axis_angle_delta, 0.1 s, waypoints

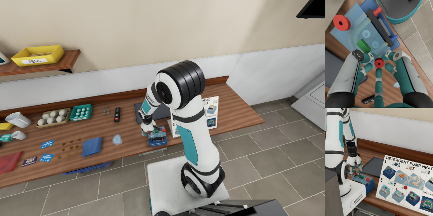R 431 183 122, 0 0 -100, 6 100 0, 33, tips 0 -25 147, 23 -8 146, 14 20 146, -14 20 146, -24 -7 147. Base. Camera 18 172 881, 63 -14 -76, -21 -98 0

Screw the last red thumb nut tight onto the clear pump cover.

position: 0.0 -0.1 -0.3; rotation: 0.00 0.00 1.00 47.4; gripper: 3.2; thumb: 0.0 0.2 0.0; index: -0.1 0.0 0.0; middle: -0.1 -0.1 0.0; ring: 0.1 -0.1 -0.1; little: 0.3 0.0 0.0
base: 0.0 0.0 0.0
